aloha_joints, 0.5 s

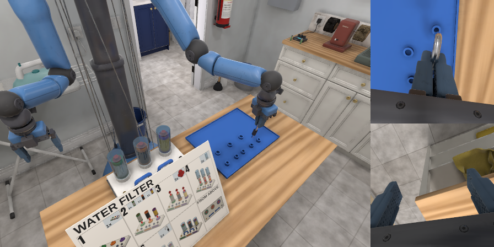R joints 25 -7 120 0 -113 -25, 351 -343 148, 0 0 -100, 0 100 0, 94. L joints 25 36 58 -7 -90 -117, 591 482 136, 1 14 -99, 100 -4 0, 8. Torso joints 843. Base. Camera 973 -104 727, -63 35 -70, 47 88 2
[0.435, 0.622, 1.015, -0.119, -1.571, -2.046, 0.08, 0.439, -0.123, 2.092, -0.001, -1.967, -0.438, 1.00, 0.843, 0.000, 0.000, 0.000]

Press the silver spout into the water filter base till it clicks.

[0.296, 0.433, 1.336, -0.084, -1.666, -2.269, 0.00, 0.439, -0.123, 2.092, -0.001, -1.967, -0.438, 1.00, 0.843, 0.000, 0.000, 0.000]
